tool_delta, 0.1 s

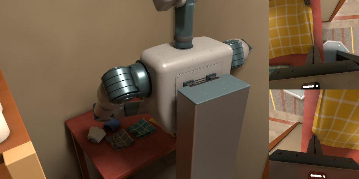R 354 962 1226, 25 96 14, -60 4 80, 2. L 182 963 1092, 24 96 16, 61 -2 -79, 2. Base. Camera 980, -4 50 86, 100 7 0

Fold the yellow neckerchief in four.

R502482499506499502498 L498512498495500503498 B500500500
